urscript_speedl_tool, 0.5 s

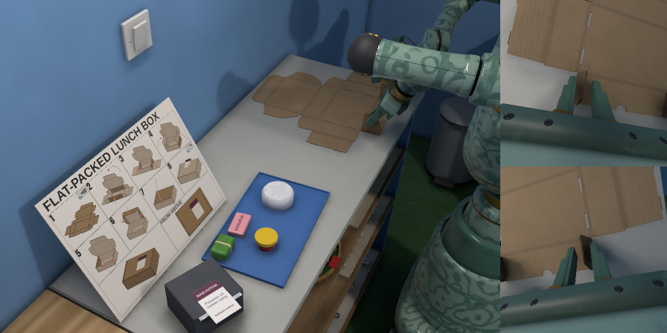R 432 924 1479, -49 86 16, 42 7 91, 22. L 352 923 1318, -42 86 27, 44 -6 90, 22. Base. Camera 971, 0 64 77, 100 0 0

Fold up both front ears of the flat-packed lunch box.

speedl(in_tool([0.006, 0.014, -0.001, -0.10, 0.13, -0.02]), a=5) # right
rq_move(255) # right
speedl(in_tool([0.004, -0.014, -0.001, 0.08, 0.14, 0.03]), a=5) # left
rq_move(255) # left
set_base([0.000, 0.000, 0.000])
